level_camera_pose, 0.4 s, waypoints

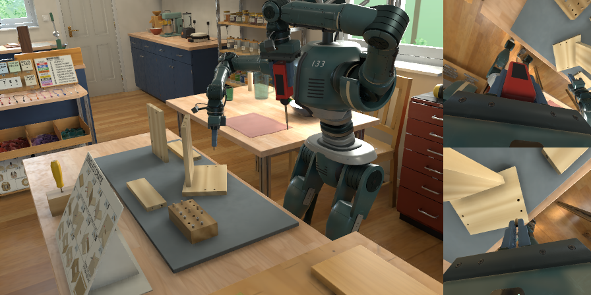R -60 597 1560, -8 99 -7, 7 8 99, 6. L 169 274 1204, 11 99 11, -79 2 61, 42. Base. Camera 737, -2 37 93, 100 5 0
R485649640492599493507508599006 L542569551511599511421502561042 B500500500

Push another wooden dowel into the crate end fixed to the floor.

R479664641500600500510500599000 L542568551511599511421502561032
